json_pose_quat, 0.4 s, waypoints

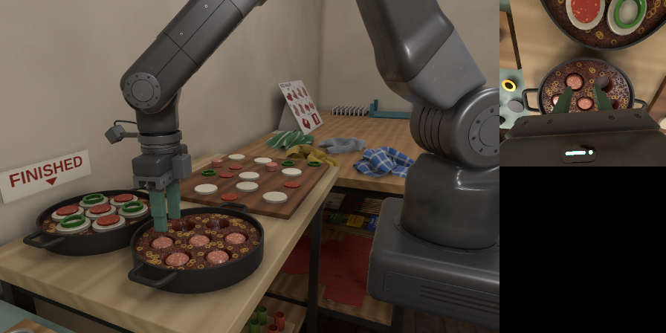R 500 190 67, 0 0 -100, 22 -98 0, 42. Base. Camera 140 616 320, 41 -87 -29, -91 -42 -1
{"arm": {"position": [0.500, 0.190, 0.067], "rotation": [0.000, 0.994, 0.109, -0.002], "gripper": 0.042}, "base": [0.000, 0.000, 0.000]}

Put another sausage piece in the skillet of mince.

{"arm": {"position": [0.499, 0.049, 0.074], "rotation": [-0.001, 0.994, 0.108, -0.002], "gripper": 0.049}}
